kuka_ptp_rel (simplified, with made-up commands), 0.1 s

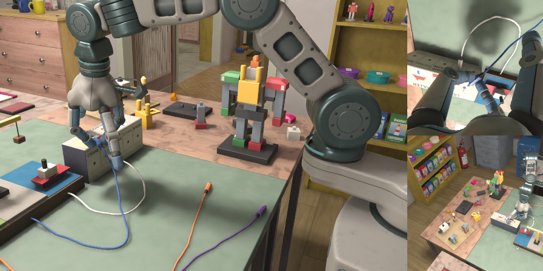R joints 1 -32 37 70 17 67 -56, 676 202 114, 14 -5 -99, 34 94 0, 9, tips 0 -13 157, 114 0 146, 0 14 157, -114 0 146. Torso joints 542. Base. Camera 74 662 460, 52 -75 -41, -81 -58 3

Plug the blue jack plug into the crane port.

PTP_REL {A1 1.14, A2 -1.38, A3 -1.27, A4 2.55, A5 -0.53, A6 -2.11, A7 -3.32}
GRIP(0.0)
